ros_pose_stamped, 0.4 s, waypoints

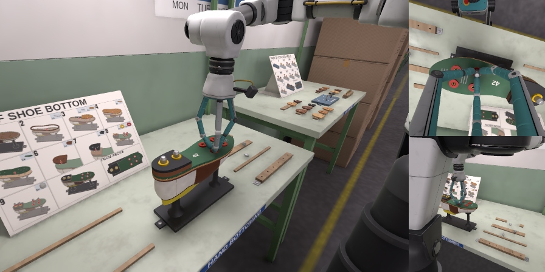R 442 18 189, 0 0 -100, 53 85 0, 11, tips 0 -11 199, 11 6 199, -10 6 199. Base. Camera 242 495 482, 39 -80 -45, -89 -46 5
pose: {position: {x: 0.4421, y: 0.0177, z: 0.1894}, orientation: {x: 0.275, y: 0.962, z: 0.001, w: 0.001}}
gripper: {position: 0.0109}
thumb: {thumb_x: 0.0000, thumb_y: -0.0113, thumb_z: 0.1990}
index: {index_x: 0.0105, index_y: 0.0064, index_z: 0.1990}
middle: {middle_x: -0.0104, middle_y: 0.0060, middle_z: 0.1990}
base: {forward: 0.0000, left: 0.0000, turn_left: 0.000}

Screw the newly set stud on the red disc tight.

pose: {position: {x: 0.4425, y: 0.0174, z: 0.1894}, orientation: {x: 0.411, y: 0.912, z: 0.000, w: 0.001}}
gripper: {position: 0.0000}
thumb: {thumb_x: 0.0000, thumb_y: -0.0012, thumb_z: 0.1955}
index: {index_x: -0.0021, index_y: -0.0015, index_z: 0.1941}
middle: {middle_x: 0.0026, middle_y: -0.0015, middle_z: 0.1943}
